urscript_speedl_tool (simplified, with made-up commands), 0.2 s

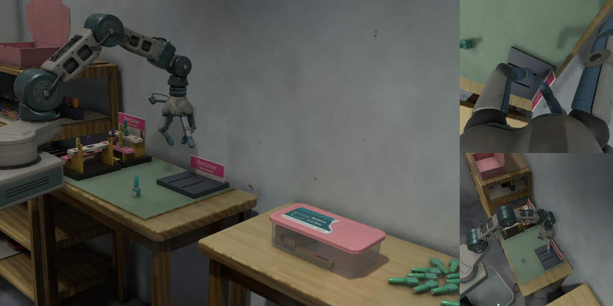R -164 482 1779, 0 100 -1, 89 0 46, 25, tips 0 -23 157, 124 0 138, 0 22 157, -124 0 139. Camera 635, 1 28 96, 100 -4 0

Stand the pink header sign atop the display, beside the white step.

speedl(in_tool([-0.129, 0.170, 0.022, 0.02, 0.04, -0.67]), a=5)
rq_move(214)
set_thumb([0.000, 0.000, 0.000])
set_index([0.000, 0.000, 0.000])
set_middle([0.000, 0.000, 0.000])
set_ring([0.000, 0.000, 0.000])
